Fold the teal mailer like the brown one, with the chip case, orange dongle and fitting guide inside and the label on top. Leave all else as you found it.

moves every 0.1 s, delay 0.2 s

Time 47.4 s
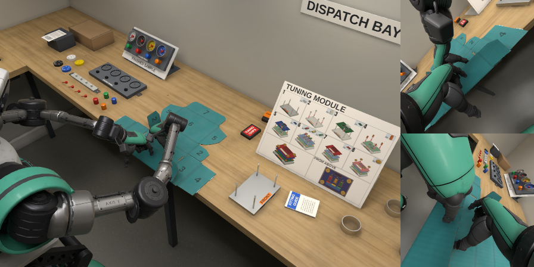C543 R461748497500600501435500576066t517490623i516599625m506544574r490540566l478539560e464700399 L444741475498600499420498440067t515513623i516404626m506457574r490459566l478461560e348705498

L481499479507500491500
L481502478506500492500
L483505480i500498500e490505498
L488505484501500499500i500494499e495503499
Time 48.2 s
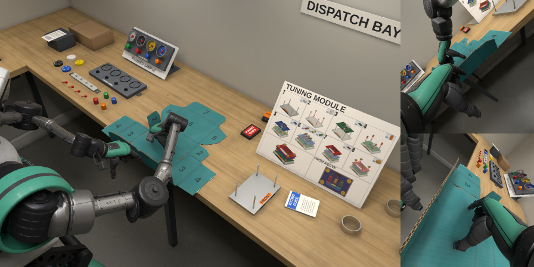C543 R461749497500600501435499576066t517490622i516599626m506544574r490540566l478539560e464700399 L434742463511599508421513441071t515512623i515396624m506457574r490459566l478461560e342709497

Ri500492501
Rt499502500
hold
Ri499492502
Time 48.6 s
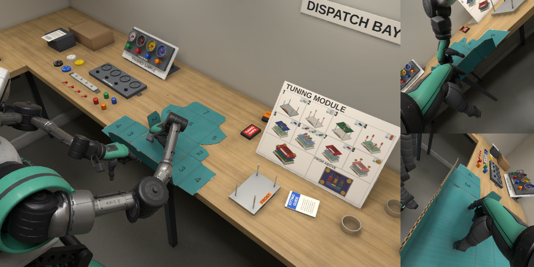C543 R461749497500600501435499576066t517490622i516599625m506544574r490540566l478539560e464700399 L433742462510599508421513441071t515512623i515396624m506457574r490459566l478461560e342709497

hold
hold
L491500509500504501500
Ri500493501 L479501519499508501500
L465501532499514502500
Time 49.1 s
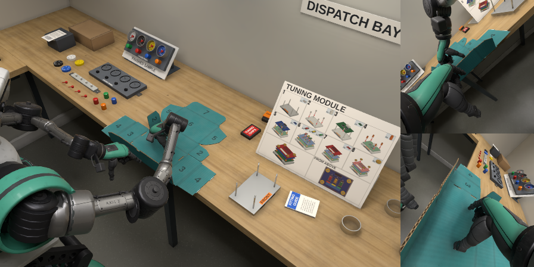C543 R461749497500600501435499576066t517490622i515599626m506544574r490540566l478539560e464700399 L433742462510599508420513441071t515512623i515396624m506457574r490459566l478461560e340708498

Ri500494501 L455501539499518503500e423463517
L449500544499520504500
L448501545498521504500
L450502545498521504500
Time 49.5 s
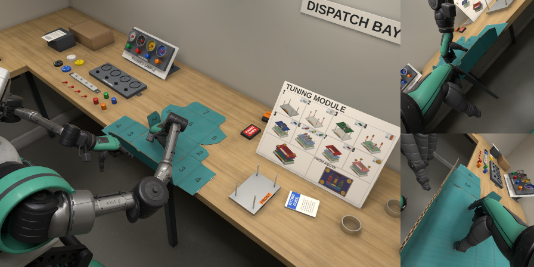C543 R461749497500600501435499576066t517490622i515599625m506544574r490540566l478539560e464700399 L418743475508600505410510458071t515512623i516396624m506457574r490459566l478461560e312695504

L454503546498521503500
Ri500493502 L470505548498519502500
L487507549499518501500
L504505543500517501500
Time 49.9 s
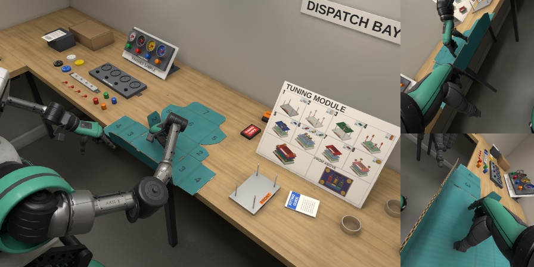C543 R461749497500600501435499576066t517490622i515599625m506544574r490540566l478539560e464700399 L398743493505600501401505485071t515512623i516396624m506457574r490459566l478461560e289679499

Ri500494501 L513501536500517501500
Ri500495501 L520498528500518500500
Ri500496500 L524498525500520500500i499498499
Ri500497501 L528498520500523500500i499497499
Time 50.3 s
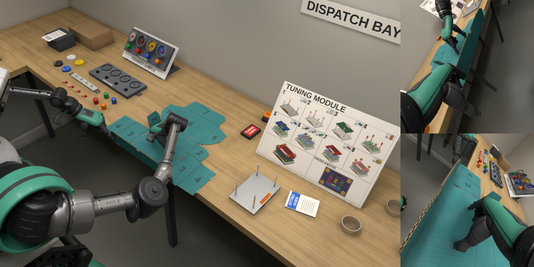C543 R461749497500600501435499576066t517490622i515599626m506544574r490540566l478539560e464700399 L401744510504600499401504512071t515512623i516397625m506457574r490459566l478461560e295681502

Ri500497500 L531498516500525500500
L533499510500526500500i499495498e549511512
Rt499502501i500498500 L534500505500528500500i499495498
Ri501501500 L533500498500529500500i499495498
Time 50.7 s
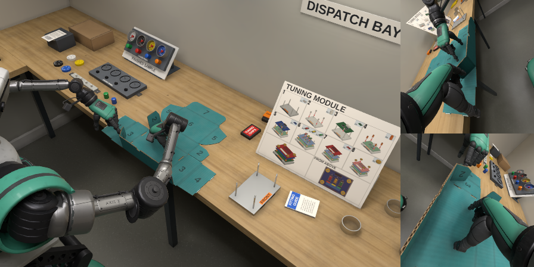C543 R461749497500600501435500576066t517490622i515598626m506544574r490540566l478539560e464700399 L411744516504600497408504540071t515512623i516397625m506457574r490459566l478461560e312687507

Ri501503499 L531501491500529500500i499495498
Ri501504498 L525501485500525500500i499495498
Ri500505498 L518502482500520500500
Ri500506498 L509503483500513500500
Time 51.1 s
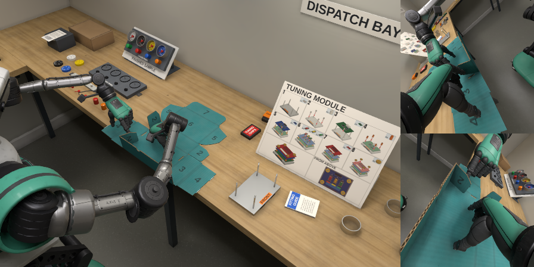C543 R461749497500600501435500576066t517490623i516598626m506544574r490540566l478539560e464700399 L423743514503600496431505573072t515512623i515394623m506457574r490459566l478461560e332690508

Ri499507497 L503503485500507500500
Ri499508497 L500502491i501500500
Ri499509497 L499500498500499500500
Ri500510496 L498496509500494500500
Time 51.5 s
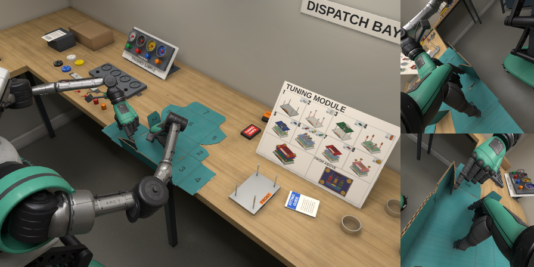C543 R461749497501600500435500576065t517491623i515600626m506544574r490540566l478539560e464700399 L426744507502600495444505583073t515512623i514392623m506457574r490459566l478461560e336691507

Ri500510496 L496490517500489500500i501501500
L494476518500483500500i501501501e479486505
L492465512500479500500i501501501
L492464505500481500500
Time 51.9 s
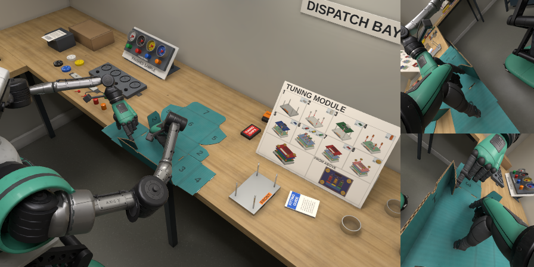C543 R461749497501600499435502576069t517491623i515606624m506544574r490540566l478539560e464700399 L425740511503600496433505574072t515512623i515393623m506457574r490459566l478461560e331688508

L494473502500486500500
Ri501505498 L498485502500493500500i500501500
L500495501
Rt498501500 L501500500
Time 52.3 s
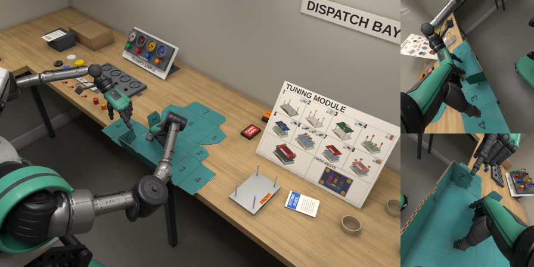C543 R461749497501600499435502576069t517491623i515606624m506544574r490540566l478539560e464699399 L422728513504600497419505559071t515512623i516395624m506457574r490459566l478461560e323683509

hold
hold
hold
hold
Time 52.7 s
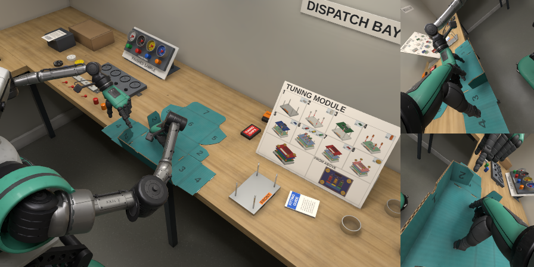C543 R461749497501600499435502576069t517491623i515606623m506544574r490540566l478539560e464699399 L422728513504600497420505559070t515512623i516399625m506457574r490459566l478461560e323683509

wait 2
L491504499499492499500
Rt497502500i500504499 L478509497499484498500
L462514495499474496500
L453517493499468494500
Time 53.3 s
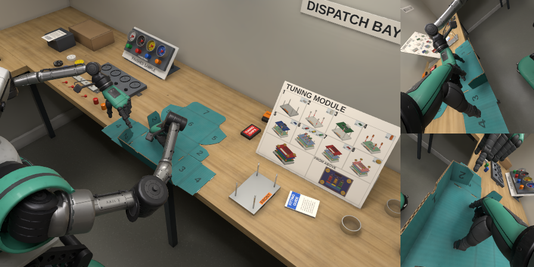C543 R461749497501600499435502576069t517491623i515606623m506544574r490540566l478539560e464699400 L420729512504600496416506554070t515512623i516399625m506457574r490459566l478461560e316683509

Ri500501500 L448519491498464493500
L452519489498465493500
Rt497502500i501499500 L468518489499471494500
Rt497502500i501498501 L484518490500477495500
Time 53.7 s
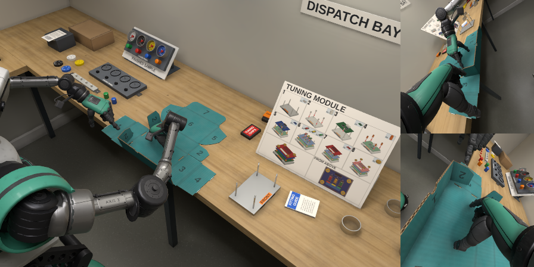C543 R461749497502600499435502576071t517491622i515609622m506544574r490540566l478539560e464699400 L401736509513599499402513512070t515512623i516399625m506457574r490459566l478461560e287676498

L493518492501480495500
L495519493501481495500
Ri500498501 L497519493501482495500
Rt496502500 L500519492502482494500
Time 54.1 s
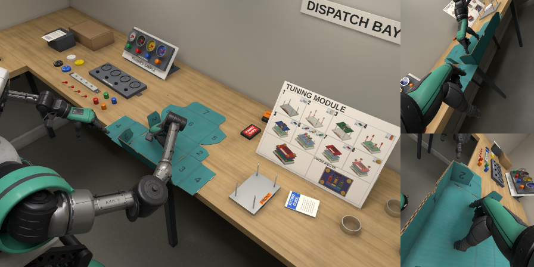C543 R461749497501600499435502576070t517490622i515608623m506544574r490540566l478539560e464699400 L393744505521598506405522477070t515512623i516399625m506457574r490459566l478461560e281673494

Ri500497501 L502519492503482494500
L504522492503479494500
Ri501497501 L506530491504472493500e523539508
Ri501496501 L510534490505468492500e533552508
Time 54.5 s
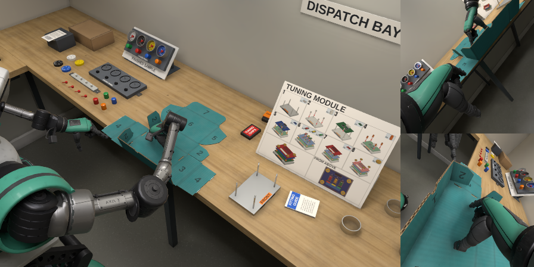C543 R461749497501600499435502576070t516490622i515608623m506544574r490540566l478539560e464699399 L393750502525596514414529458070t515512623i516399625m506457574r490459566l478461560e283679495

Ri501496502 L515531494505471493500
L518523502503478496500
Ri501495502 L518510510502487499500
Rt495503501i500495502 L515494513
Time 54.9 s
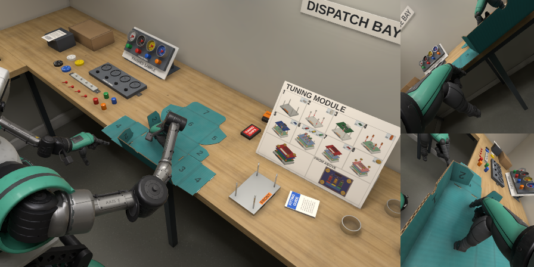C543 R461749497501600499435502576070t516490622i515607623m506544574r490540566l478539560e464700399 L397763500526592529439539431070t515512623i516399625m506457574r490459566l478461560e296699496

L509478510
Ri500495502 L506469504
L507464498500501501500i500495498
L510465494498503501500i500493497
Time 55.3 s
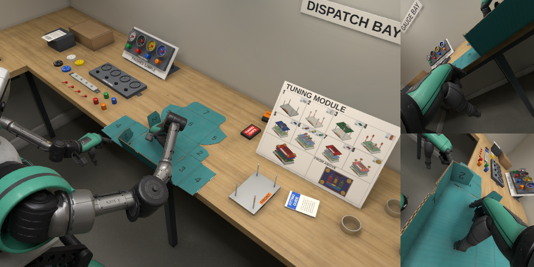C543 R461749498501600499435501576070t516489622i515606624m506544574r490540566l478539560e464700399 L402757503524592532445540427069t515512623i516400626m506457574r490459566l478461560e299699497

Rt496504500 L514467489496505503500i500491497
Ri502496501 L517471488494508505500i500490496
L518476488493510507500i500490496e512490510
L516482490492512508500i500492497
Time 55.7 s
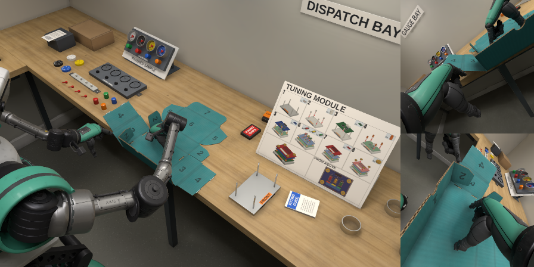C543 R461749497501600499436501576070t515489622i514606624m506544574r490540566l478539560e464700399 L405746500523593528441536428070t515512623i515398625m506457574r490459566l478461560e301696500

L513488493492515508500
Ri502496501 L505493499493517507500i501492497
L492500508495517505500
R502504498t497503501i502495502 L480505514497519504500
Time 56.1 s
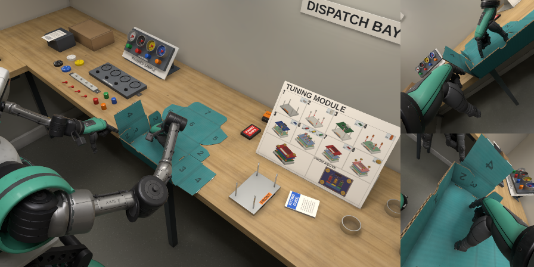C543 R461749497501600499436501576069t515490622i515605623m506544574r490540566l478539560e464700399 L410739496516598514426522437073t515512623i514392623m506457574r490459566l478461560e303691503

R503496496500502500500i502493502 L472508516498522503500i501500500
R509488492500510500500t498502500i502491503 L472503513498524504500i501502501
R520481484501523500500t501499500i501492502 L479494507498525505500i501503501
R530479476501535500500t503496500i499503500 L494481502498519505500i500503501
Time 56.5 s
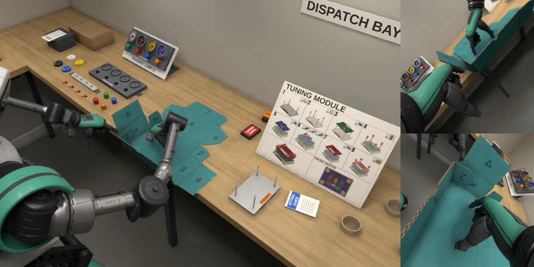C543 R462748497501600499437502578065t512492623i517601625m506544574r490540566l478539560e466700397 L402741501513599506410515459074t515512623i515389622m506457574r490459566l478461560e289680499

R535480471500542500500i498508498 L518467497498506505500i500503501
R534483473500541501500t502497500 L539461496498494505500i499502501
R529486479500535501500 L552465497498489504500e560516527
R520491486500525500500i500502499 L559477501498488504500
